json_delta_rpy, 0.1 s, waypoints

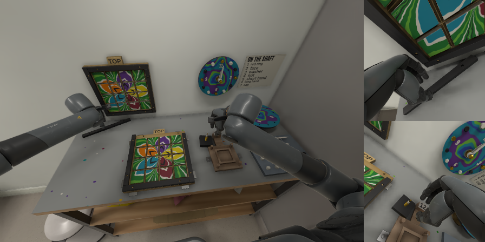R 490 -242 119, 0 2 -100, 99 -13 0, 29, tips 17 24 123, 26 70 125, 6 70 124, -13 40 67. L 720 287 43, 0 1 -100, -96 -27 0, 29, tips 17 -24 124, 26 -70 125, 6 -69 124, -13 -40 67. Base. Camera 131 -17 547, 71 -15 -69, -21 -98 0

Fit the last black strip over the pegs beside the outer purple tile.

{"right": {"position": {"x": 2.3, "y": -2.1, "z": 7.5}, "rotation": {"roll": -0.1, "pitch": 0.0, "yaw": 0.2}, "grip": 0.32, "thumb": {"thumb_x": 0.0, "thumb_y": -0.9, "thumb_z": 0.0}, "index": {"index_x": 0.1, "index_y": 0.6, "index_z": -0.2}, "middle": {"middle_x": 0.0, "middle_y": -0.4, "middle_z": 0.4}, "ring": {"ring_x": 0.0, "ring_y": 0.3, "ring_z": 0.0}}, "left": {"position": {"x": 0.8, "y": 0.1, "z": 0.0}, "rotation": {"roll": -0.3, "pitch": -0.2, "yaw": 0.3}, "thumb": {"thumb_x": 0.0, "thumb_y": -0.8, "thumb_z": 0.1}, "index": {"index_x": 0.0, "index_y": -0.6, "index_z": 0.2}, "middle": {"middle_x": 0.0, "middle_y": -0.2, "middle_z": 0.1}, "ring": {"ring_x": 0.0, "ring_y": 0.0, "ring_z": 0.3}}, "base": {"forward": -0.2, "left": 0.0, "turn_left": 0.0}}
